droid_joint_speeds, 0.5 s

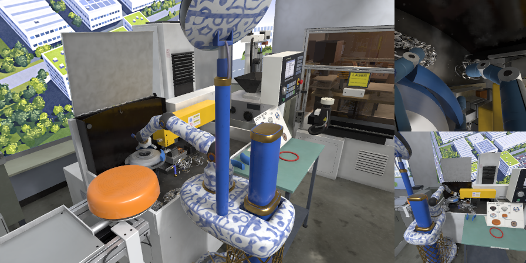R joints 1 69 -3 58 104 -31 -17, 813 -173 212, 58 -56 -59, -39 -83 40, 79, tips 0 -64 145, 16 9 140, -51 31 145. Torso joints 558. Base. Camera -493 808 947, 59 -71 -38, -78 -63 -4

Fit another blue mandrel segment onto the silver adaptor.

[0.00, 0.01, 0.00, -0.01, 0.00, 0.00, 0.00, 0.55, 0.000, -0.014, 0.003, 0.000, 0.000, 0.000, -0.006, 0.020, 0.006, 0.000, 0.000, 0.000, 0.000]
